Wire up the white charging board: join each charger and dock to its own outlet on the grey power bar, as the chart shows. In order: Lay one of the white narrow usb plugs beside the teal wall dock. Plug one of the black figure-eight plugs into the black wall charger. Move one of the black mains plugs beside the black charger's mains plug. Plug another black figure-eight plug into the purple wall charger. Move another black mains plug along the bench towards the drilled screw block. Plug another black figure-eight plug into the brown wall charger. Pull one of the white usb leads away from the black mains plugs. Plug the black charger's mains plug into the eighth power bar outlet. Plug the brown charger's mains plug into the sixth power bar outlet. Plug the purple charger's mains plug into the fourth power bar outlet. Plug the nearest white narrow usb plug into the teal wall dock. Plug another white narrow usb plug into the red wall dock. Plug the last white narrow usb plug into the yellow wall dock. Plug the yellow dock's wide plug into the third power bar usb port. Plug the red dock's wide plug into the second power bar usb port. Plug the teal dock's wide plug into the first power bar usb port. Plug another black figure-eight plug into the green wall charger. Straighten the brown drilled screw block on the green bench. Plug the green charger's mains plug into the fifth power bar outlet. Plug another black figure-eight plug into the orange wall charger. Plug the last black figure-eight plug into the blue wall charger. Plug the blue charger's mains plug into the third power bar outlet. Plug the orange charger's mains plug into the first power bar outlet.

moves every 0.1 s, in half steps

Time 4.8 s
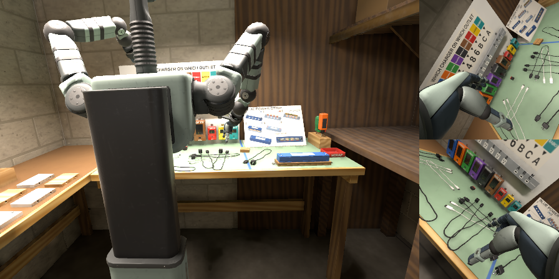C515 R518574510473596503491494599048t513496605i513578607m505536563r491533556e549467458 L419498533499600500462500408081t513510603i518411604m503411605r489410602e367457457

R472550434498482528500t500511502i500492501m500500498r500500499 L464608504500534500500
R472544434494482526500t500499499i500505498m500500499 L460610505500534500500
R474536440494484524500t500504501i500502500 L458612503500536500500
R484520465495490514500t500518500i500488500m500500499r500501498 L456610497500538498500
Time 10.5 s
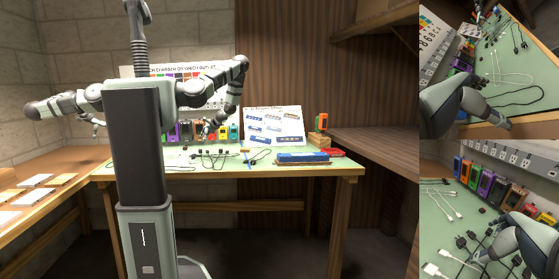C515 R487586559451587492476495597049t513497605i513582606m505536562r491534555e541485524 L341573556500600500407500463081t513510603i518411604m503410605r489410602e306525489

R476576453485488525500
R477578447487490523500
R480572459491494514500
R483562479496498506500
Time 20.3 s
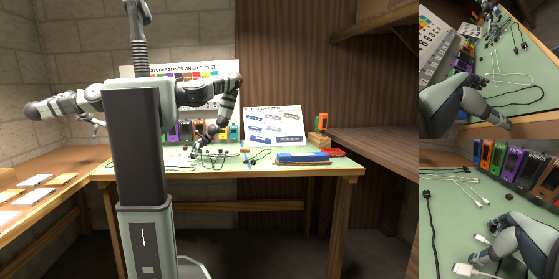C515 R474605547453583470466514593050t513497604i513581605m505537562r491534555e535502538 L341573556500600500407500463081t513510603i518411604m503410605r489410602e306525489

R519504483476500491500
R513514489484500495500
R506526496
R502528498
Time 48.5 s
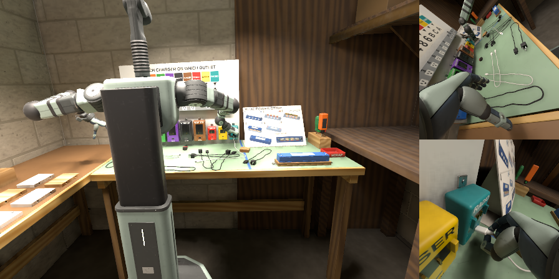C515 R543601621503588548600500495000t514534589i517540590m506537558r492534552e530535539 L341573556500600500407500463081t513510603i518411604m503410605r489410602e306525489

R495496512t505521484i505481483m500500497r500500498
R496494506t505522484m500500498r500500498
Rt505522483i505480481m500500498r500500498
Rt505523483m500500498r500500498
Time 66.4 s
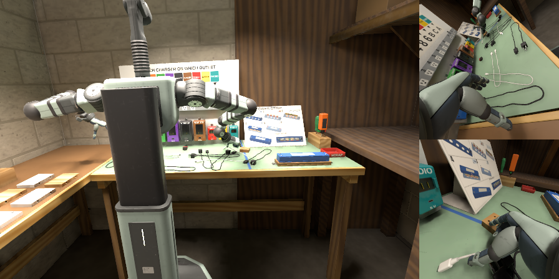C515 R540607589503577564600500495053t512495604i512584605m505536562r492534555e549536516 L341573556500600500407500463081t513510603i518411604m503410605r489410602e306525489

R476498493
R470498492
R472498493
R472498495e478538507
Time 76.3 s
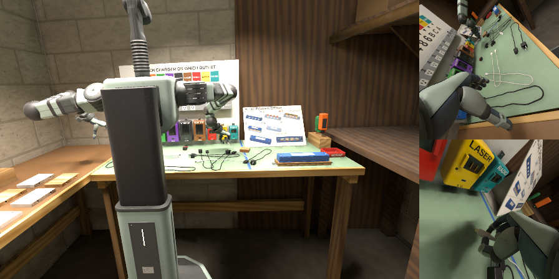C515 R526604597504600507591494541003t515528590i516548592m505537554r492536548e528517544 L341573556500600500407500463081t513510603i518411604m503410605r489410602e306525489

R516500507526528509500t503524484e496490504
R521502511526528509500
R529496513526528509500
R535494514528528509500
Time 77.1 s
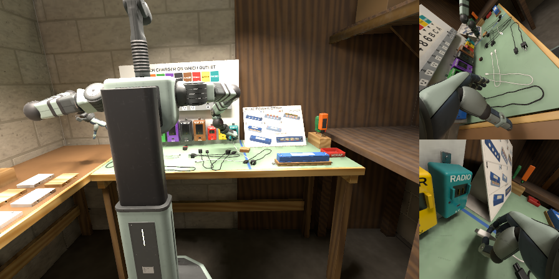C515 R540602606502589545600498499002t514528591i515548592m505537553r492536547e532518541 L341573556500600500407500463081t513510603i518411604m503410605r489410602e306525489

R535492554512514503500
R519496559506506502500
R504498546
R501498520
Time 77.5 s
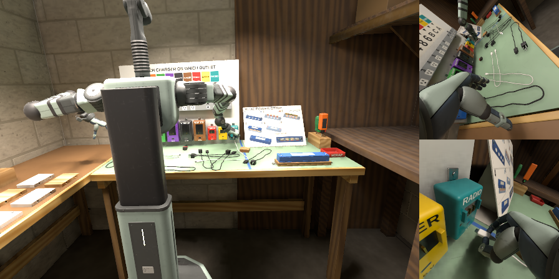C515 R543602617503588548600500495002t514528591i515548592m505537553r492536547e527520544 L341573557500600500407500463081t513510603i518411604m503410605r489410602e306525489

hold
R502498496502500500500
hold
hold
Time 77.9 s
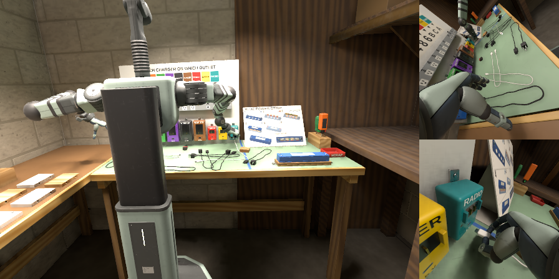C515 R543601617503587549600500495002t514528591i515548592m505537553r492536547e527520545 L341573556500600500407500463081t513510603i518411604m503410605r489410602e306525489

R502498506502502498500
R503496512504506496500
R503496516506508494500
R503494516508506494500
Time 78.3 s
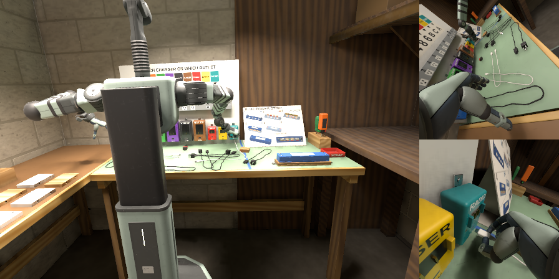C515 R544601619507586551600497491002t514528591i515548592m505537553r492536547e524521547 L341573556500600500407500463081t513510603i518411604m503410605r489410602e306525489

R503496512
R504498508
R504502504
R504502502
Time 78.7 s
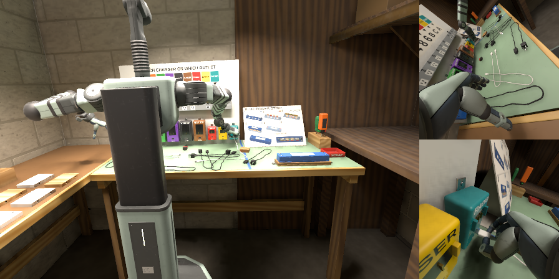C515 R544601621509585552599496490002t513528590i515548592m505537553r492536547e521522548 L341573556500600500407500463081t513510603i518411604m503410605r489410602e306525489

R504504502
R504504502
R504504502
hold
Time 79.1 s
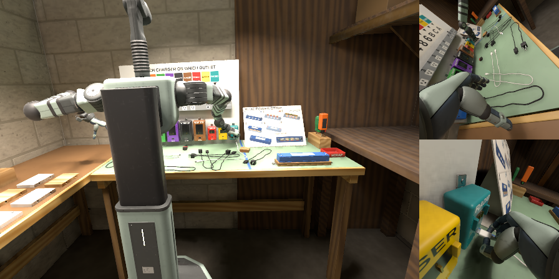C515 R545602622509585552599496490001t512529590i515548592m505537553r492536547e521523548 L341573556500600500407500463081t513510603i518411604m503410605r489410602e306525489

R502496502
R498492502
R496492504500502492500
R494492506499502488500
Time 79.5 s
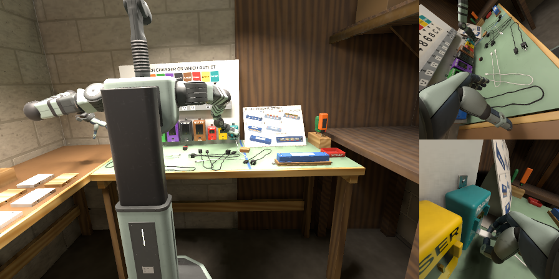C515 R545602622512585551599492489001t512529590i515548592m505537553r492536547e520523548 L341573556500600500407500463081t513510603i518411604m503410605r489410602e306525489

R494492508502500504500
R497492510503500520500t507523484r500500499
R497492510502500508500
R497492510501498486500
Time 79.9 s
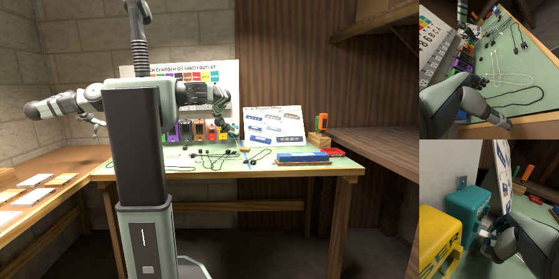C515 R545602622509585551599496489001t512529590i515548592m505537553r492536547e520523548 L341573556500600500407500463081t513510603i518411604m503410605r489410602e306525489

R495492510501498488500
R494492508502500504500
R494490508
R496492508504500506500
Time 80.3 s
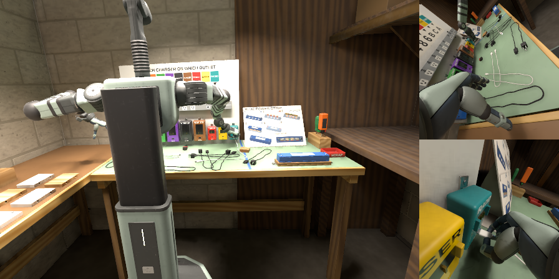C515 R545602622510586551599495489001t512529590i515548592m505537553r492536547e519523549 L341573556500600500407500463081t513510603i518411604m503410605r489410602e306525489

hold
hold
R498494496
R501498484
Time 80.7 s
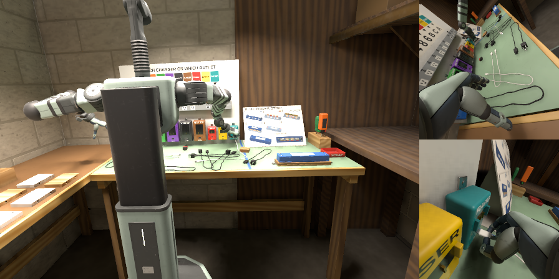C515 R544601622509585552599496489001t512529590i515548592m505537553r492536547e520523548 L341573556500600500407500463081t513510603i518411604m503410605r489410602e306525489

R501498476
R503496474
hold
hold
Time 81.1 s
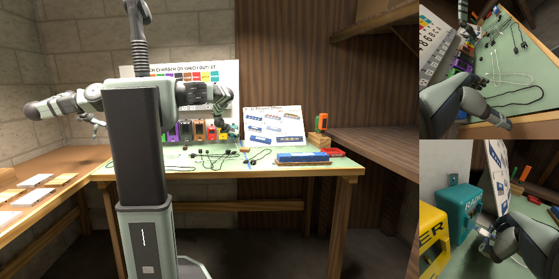C515 R544601619509585552599496490001t515529590i516547591m505537553r492536547e524521546 L341573556500600500407500463081t513510603i518411604m503410605r489410602e306525489

R500500498
hold
hold
hold
R502498496
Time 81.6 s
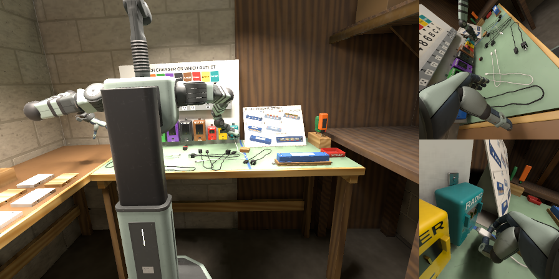C515 R544602619509585552599496490001t515529590i516547591m505537553r492536547e524521546 L341573557500600500407500463081t513510603i518411604m503410605r489410602e306525489

R504500494
R502500496
hold
hold
hold
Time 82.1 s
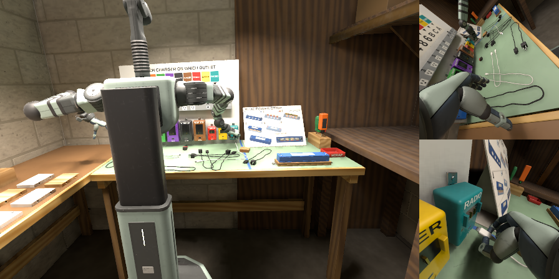C515 R544602618509585552599496490001t515529590i516547591m505537553r492536547e524521546 L341573556500600500407500463081t513510603i518411604m503410605r489410602e306525489

R500496502492498508500
R498494508487496515500
R499492512483494519500
R497496510483494519500
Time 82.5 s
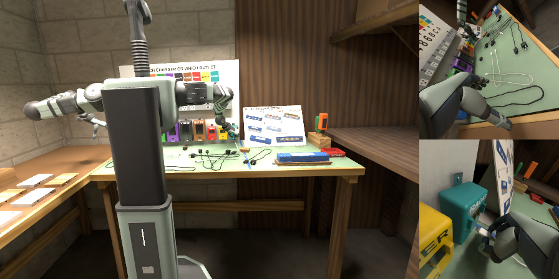C515 R544601620500589545600504492001t515529590i516547591m505537553r492536547e523520547 L341573556500600500407500463081t513510603i518411604m503410605r489410602e306525489

R499496510
R500498508
R502500504
R504502502500500500500
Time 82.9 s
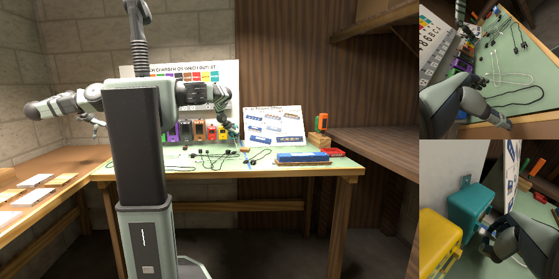C515 R543601621495591541599508493001t515529590i516547591m505537553r492536547e522520548 L341573556500600500407500463081t513510603i518411604m503410605r489410602e306525489

R506502502
R506504502
R506504502
hold
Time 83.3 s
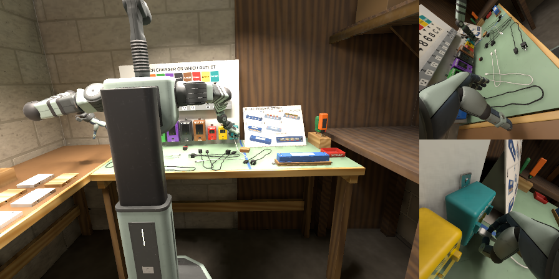C515 R544602621495591541599508493001t514529590i516547591m505537553r492536547e521521548 L341573556500600500407500463081t513510603i518411604m503410605r489410602e306525489

R502498502t506523485i505480485
R498496504
R498494506500500492500
R496494508499500488500
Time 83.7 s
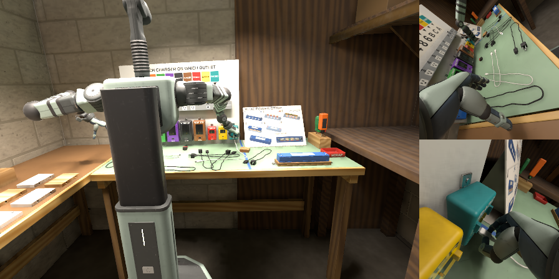C515 R544602621497591541600506493001t514529590i516547591m505537553r492536547e520521549 L341573556500600500407500463081t513510603i518411604m503410605r489410602e306525489

R499496510502500504500
R499496512503500520500
R499496512502500508500
R499496512501500486500
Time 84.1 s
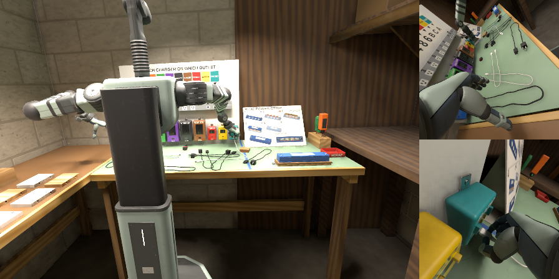C515 R544601622493591541599510493001t514529590i516547591m505537553r492536547e520521548 L341573556500600500407500463081t513510603i518411604m503410605r489410602e306525489

R497496512501500488500
R497494510502500504500
hold
hold
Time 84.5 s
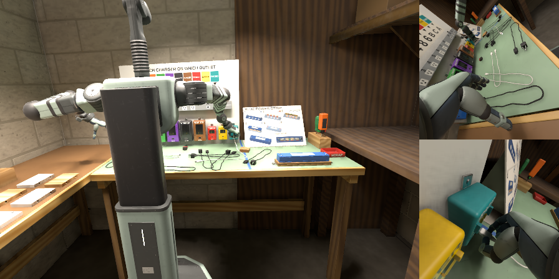C515 R544601622496591541599508493001t514529590i516547591m505537553r492536547e520521549 L341573556500600500407500463081t513510603i518411604m503410605r489410602e306525489

hold
hold
R498496496
R501498482e529494484
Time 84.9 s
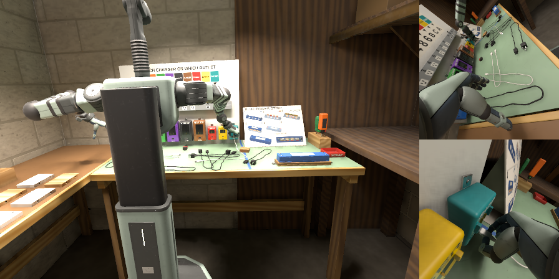C515 R543601621496591541599508493001t515529590i516547591m505537553r492536547e521521548 L341573556500600500407500463081t513510603i518411604m503410605r489410602e306525489

R503500476
R503500474
hold
R499496490
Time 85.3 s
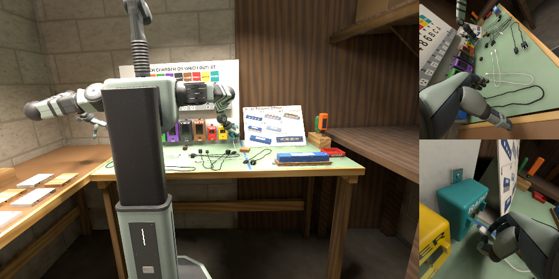C515 R544601618495591541599508493001t518529590i516547591m505537553r492536547e526519546 L341573556500600500407500463081t513510603i518411604m503410605r489410602e306525489

R500498496
hold
hold
hold
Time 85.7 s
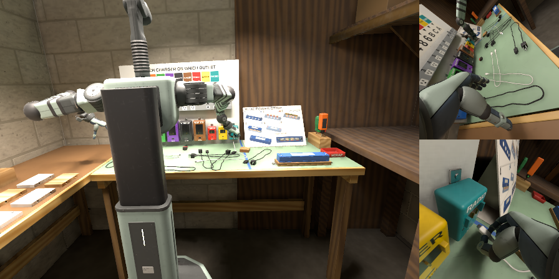C515 R543601618495591541599508493001t518529590i516547591m505537553r492536547e526519545 L341573557500600500407500463081t513510603i518411604m503410605r489410602e306525489

R502500502496490502500
R502500508492480504500
R505502510492476506500
R503502510492476506500
